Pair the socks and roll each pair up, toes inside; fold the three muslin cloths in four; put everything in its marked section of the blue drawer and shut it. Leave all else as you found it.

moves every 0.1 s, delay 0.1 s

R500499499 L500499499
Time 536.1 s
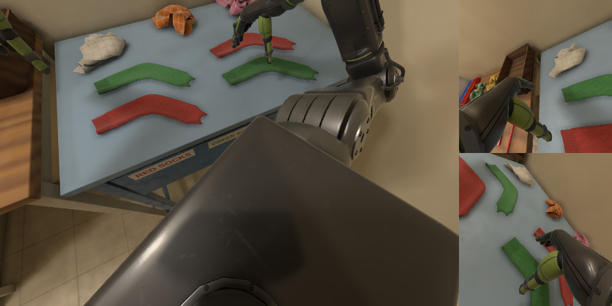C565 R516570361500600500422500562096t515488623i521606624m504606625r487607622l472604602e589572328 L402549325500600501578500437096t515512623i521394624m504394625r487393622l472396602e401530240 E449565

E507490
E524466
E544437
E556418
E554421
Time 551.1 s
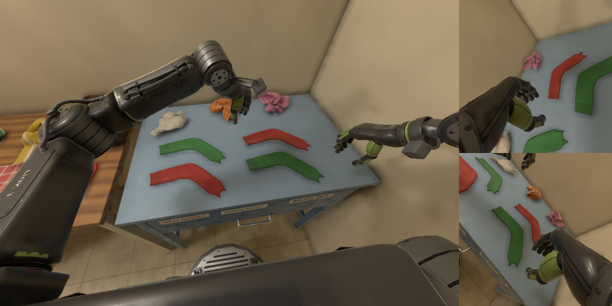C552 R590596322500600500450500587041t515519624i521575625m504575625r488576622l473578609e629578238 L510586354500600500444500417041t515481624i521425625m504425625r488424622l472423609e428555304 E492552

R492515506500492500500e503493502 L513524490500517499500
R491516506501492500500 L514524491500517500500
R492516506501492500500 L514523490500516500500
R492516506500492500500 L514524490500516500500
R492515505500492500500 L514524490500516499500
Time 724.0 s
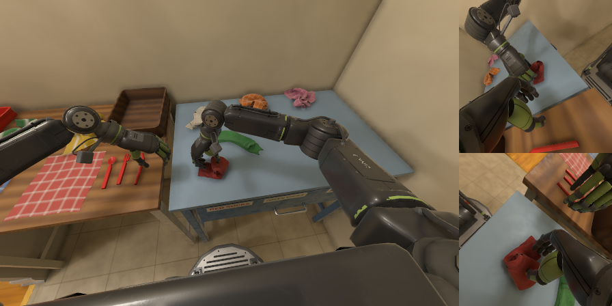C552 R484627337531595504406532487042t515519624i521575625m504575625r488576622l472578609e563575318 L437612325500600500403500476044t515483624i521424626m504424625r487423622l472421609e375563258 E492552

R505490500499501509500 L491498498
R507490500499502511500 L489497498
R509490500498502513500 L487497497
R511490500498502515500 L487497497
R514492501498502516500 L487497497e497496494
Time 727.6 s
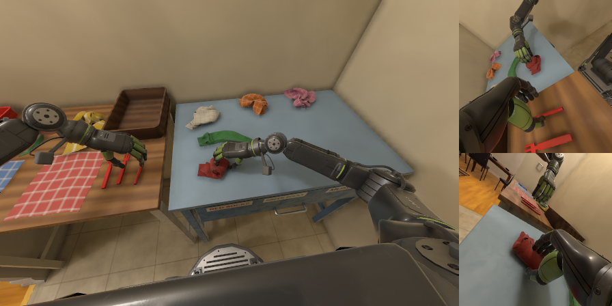C552 R497632338463593506408462512042t515519624i521575625m504575625r488576622l472578609e599594293 L419609323500600500403500476044t515483624i521424626m504424625r487423622l472421609e372560250 E492552

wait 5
Rt500504500i500495500m500495500r500495500l500496500
R500500499l500495500
Rt500504500i500495500m500495500r500495500
R499500500t500503500i500495500m500495500r500495500l500495500
Rt500503500i500495500m500495500r500495500l500495500
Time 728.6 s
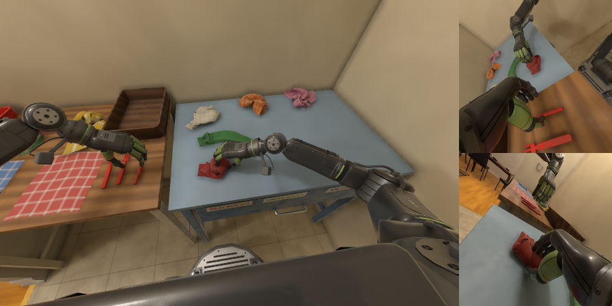C552 R497633338463593506408462512034t515522624i521571625m504570625r488571622l472573609e599594293 L419609323500600500403500476044t515483624i521424626m504424625r487423622l472421609e372560250 E492552

R500500499t500503500i500495500m500495500r500495500l500495500
R500500499t500504500i500494500m500495500r500495500l500495500
Ri500494500m500495500r500495500l500495500
R500500500t500504500i500494500m500495500r500494500l500495500
Rt500504500i500493499m500494499r500494500l500495500
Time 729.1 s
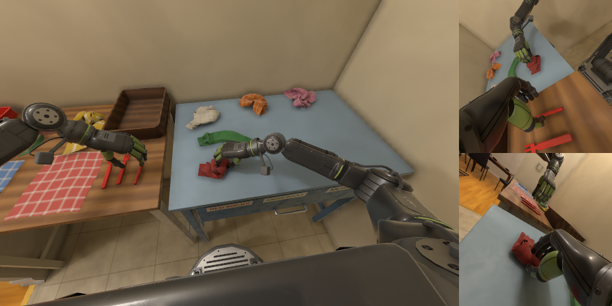C552 R496633338463593506408462512022t515527624i521564626m504563626r488562622l472565609e598595293 L419609323500600500403500476044t515483624i521424626m504424625r487423622l472421609e372560250 E492552

R500501499t500504500i500492499m500494499r500494500l500495500
R500501499t500504500i500492499m500494499r500494500l500494500
R500501499t500505500m500495500r500494500l501494500
R500501499t500505500i500498499m500495500r500494500l501494500
Rt500506500m500494500r500494500l500494500
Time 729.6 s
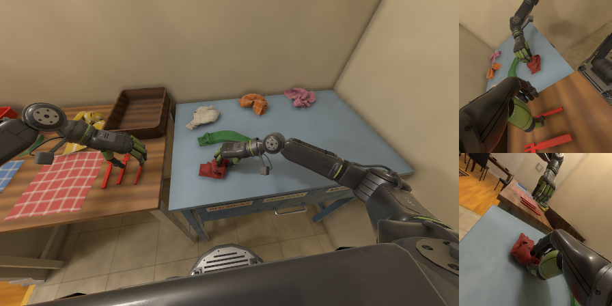C552 R495633338462592506408462512012t515531625i521559626m504557626r488554622l472557609e598595294 L419609323500600500403500476044t515483624i521424626m504424625r487423622l472421609e372560250 E492552

Rt500507499m500493499r500495499l500494500
Rt500508500m500493499
Rt500508499m500497498
Rt501519494i499490497m501492496r500501500l500501500
R501502499t504535483i499481493m501486493r500500501l500500499
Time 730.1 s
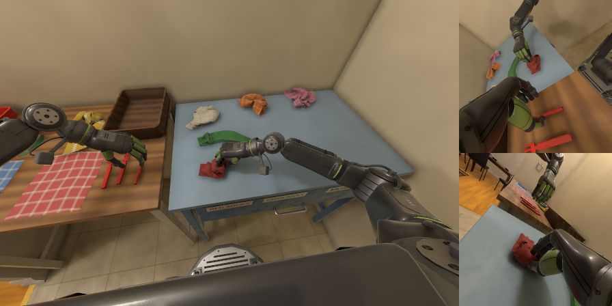C552 R495632338462592506408462512007t515535626i521560626m504555627r488547621l472549609e598595294 L419609323500600500403500476044t515483624i521424626m504424625r487423622l472421609e372560250 E492552

Rt506545473i498474488m502482491
Rt506542474r500499500l500499500
hold
Rt505540475m504485492
hold
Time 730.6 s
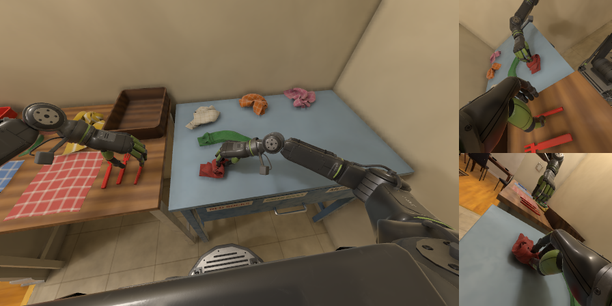C552 R495632338462592506408462512000t516541624i522558626m501552626r488547622l472549609e598595294 L419609323500600500403500476044t515483624i521424626m504424625r487423622l472421609e372560250 E492552

hold
R500501498499500498500
R499500498
R498498498499499496500
R497495498499498494500
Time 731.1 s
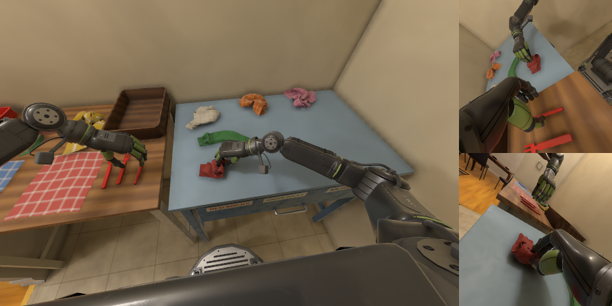C552 R495632338464593505408464512000t517541624i523558626m504553627r488547622l472549609e597594294 L419609323500600500403500476044t515483624i521424626m504424625r487423622l472421609e372560250 E492552

R495492499499498493500e492489514
R494491499499498491500
R493490499499498489500 L500499499
R492490499499497488500
R492491499499497486500
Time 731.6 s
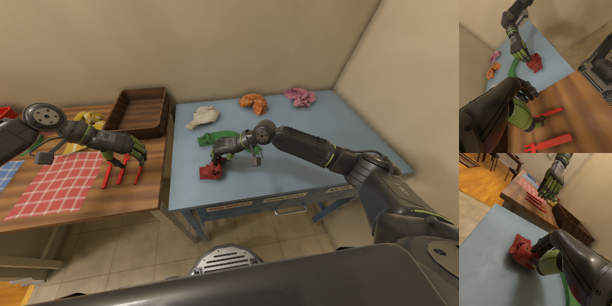C552 R492628338482598502402482508000t517541624i522558626m505553627r488547622l472549609e591588304 L419609323500600500403500476044t515483624i521424626m504424625r487423622l472421609e372560250 E492552

R492492498499497485500
R492492499499497484500
R491493499499497484500
R490494498499498484500
R490494498500498484500
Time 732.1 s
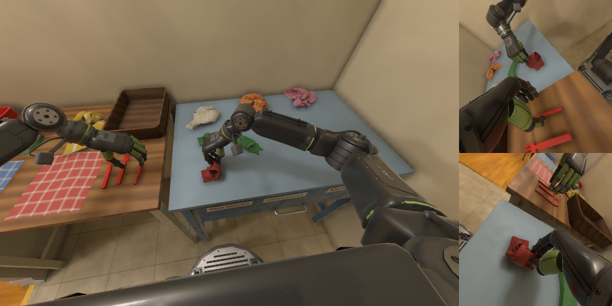C552 R488625338509600499400509504000t517541624i522558626m505553627r488547622l472549609e579581312 L419609323500600500403500476044t515483624i521424626m504424625r487423622l472421609e372560250 E492552

R490495498500497485500
R489496498500497486500
R488497497501497486500
R488498497501496486500
R488498497500496486500
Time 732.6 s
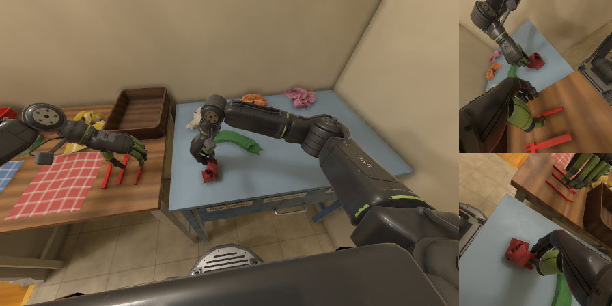C552 R483623337536593501407536499000t517541624i522558626m505553627r488547622l472549609e561574318 L419609323500600500403500476044t515483624i521424626m504424625r487423622l472421609e372560250 E492552

R488499498500497486500
R489501498501497487500
R489502497501497489500
R490503497501498490500
R491505498501498491500
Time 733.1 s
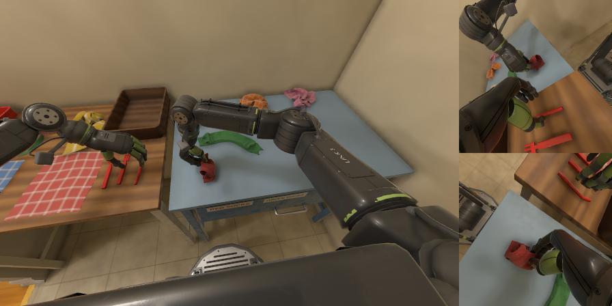C552 R477624336557582503418557494000t517541624i522558626m505552627r488547622l472549609e542569319 L419609323500600500403500476044t515483624i521424626m504424625r487423622l472421609e372560250 E492552

R491506498501498491500
R491506498501498491500
R492505498501498493500
R494505498501498494500
R496503498501498496500
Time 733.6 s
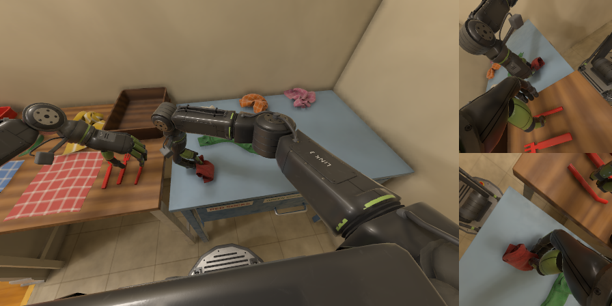C552 R472627336570571507430571492000t517541624i522558626m505552627r488547622l472549609e525568314 L420609323500600500403500476044t515483624i521424626m504424625r487423622l472421609e372560250 E492552

R498501498501499498500
R500500499500500499500
hold
hold
hold
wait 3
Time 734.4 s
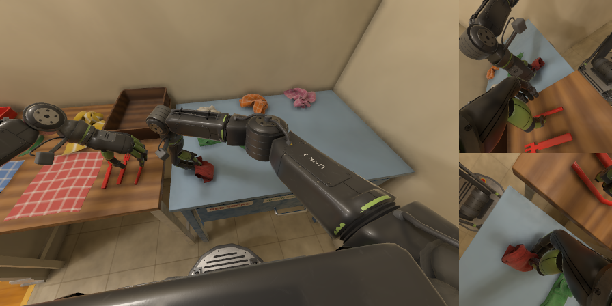C552 R471628336572569508431572492000t517541624i522558626m505552627r488547622l472549609e523568313 L420609323500600500403500476044t515483624i521424626m504424625r487423622l472421609e372560250 E492552

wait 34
R501499498
R502499497500499500500
R502500496500497500500
R503500495501496500500
R503500494501496500500
R503500494500496500500
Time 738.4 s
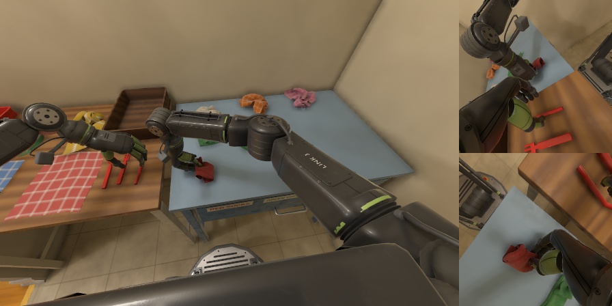C552 R472628334571569512432572489000t517541624i522558626m505552627r488547622l472549609e525568313 L420609323500600500403500476044t515483624i521424626m504424625r487423622l472421609e372560250 E492552

R503501494500496500500
R503500494500497500500
R502500496500498500500
R502500497500498500500
hold
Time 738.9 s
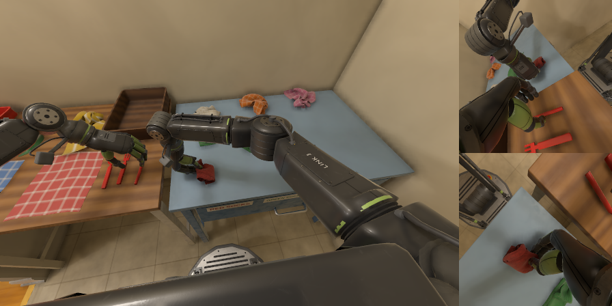C552 R472629332571569515432572485000t517541624i522558626m505552626r488547622l472549609e526569314 L420609323500600500403500476044t515483624i521424626m504424625r487423622l472421609e372560250 E492552

hold
hold
R501499499499501504500t503534480i497479490m500488493r500503501l499503501e504497503
R500499499499501508500t500513493i498494496m499502497r500509500l498510501
R501499500499500509500t498486501i497512500m500516500r499528502l499522501
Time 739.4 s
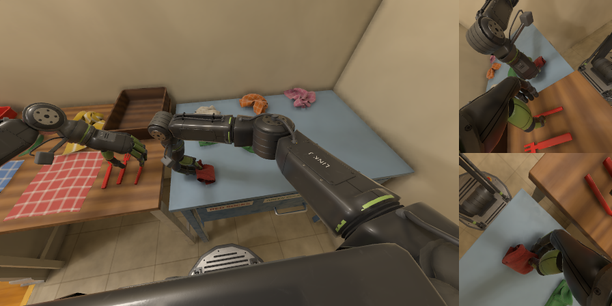C552 R472629332568572515430569485000t518541623i526557625m503552626r487549622l472551610e527568315 L420609323500600500403500476044t515483624i521424626m504424625r487423622l472421609e372560250 E492552

R500499499498500509500t496475501i495518500m501520500r499529501l501525499
R499499499498500508500t498472501i497518500m502518499r500518499l502518499
R499498499498500508500t499484500i499510500m501512499r501506498l501509499
R499498498498500508500t500495500i500502500m500506500l501504500
R499499498498500509500t500501501
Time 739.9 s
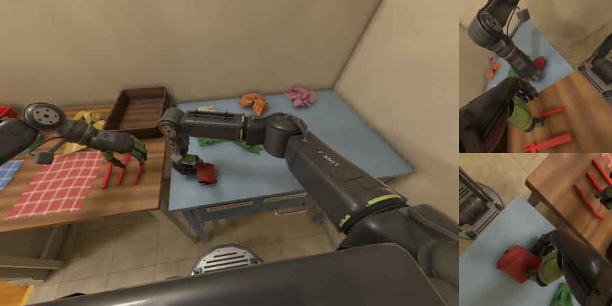C552 R471629332555582512419557482046t515516624i520577625m504575625r487576622l472577610e535570317 L420609323500600500403500476044t515483624i521424626m504424625r487423622l472421609e372560250 E492552

R500499499498500508500
R500498499498500508500
R499498499498500509500t500501500
R499498499498500509500
R499497499498500508500
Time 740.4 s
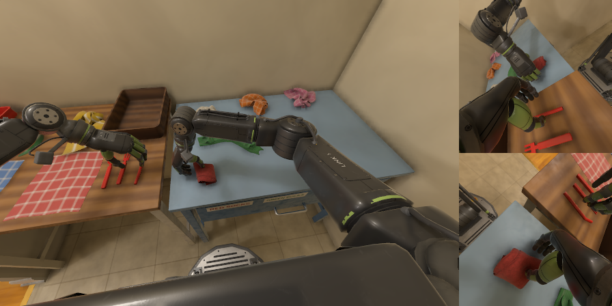C552 R469629331541591509412542480044t515517625i521576625m504577625r488577622l473579610e542573318 L420609323500600500403500476044t515483624i521424626m504424625r487423622l472421609e372560250 E492552

R500498498499500507500
R500498499499501505500
hold
R501499499500500500500
hold
